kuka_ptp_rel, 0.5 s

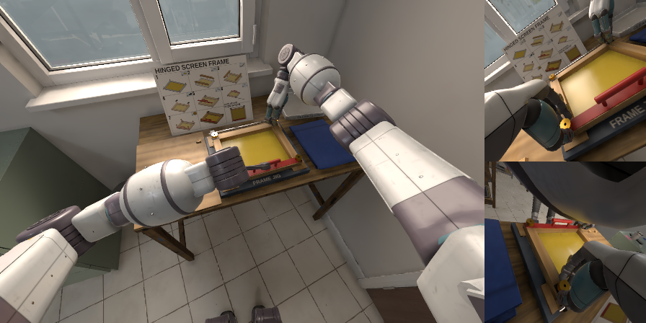R joints 87 21 -47 40 81 -113 -121, 820 -250 81, 0 -1 -100, -74 68 0, 20, tips 21 38 153, 34 78 155, 9 78 154. L joints 64 29 -69 129 14 -109 83, 537 -8 80, 0 0 -100, -98 -19 0, 18, tips 22 -39 152, 34 -76 155, 9 -77 154. Torso joints 486. Base. Head -8 54. Camera 186 -9 641, 59 -8 -81, -13 -99 0

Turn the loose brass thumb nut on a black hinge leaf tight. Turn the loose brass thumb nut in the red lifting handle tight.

R: PTP_REL {A1 -13.68, A2 10.04, A3 11.41, A4 24.96, A5 -0.59, A6 24.53, A7 50.53}
R: GRIP(4.0)
R: SET_thumb({thumb_x 0.9, thumb_y 3.2, thumb_z -0.1})
R: SET_middle({middle_x -0.4, middle_y -1.7, middle_z -0.7})
L: PTP_REL {A1 4.66, A2 11.27, A3 -2.07, A4 1.30, A5 14.11, A6 29.91, A7 -28.20}
L: GRIP(3.5)
L: SET_thumb({thumb_x -1.3, thumb_y 4.7, thumb_z 1.4})
L: SET_index({index_x -0.1, index_y -2.1, index_z 0.4})
L: SET_middle({middle_x 0.0, middle_y -1.9, middle_z 0.9})
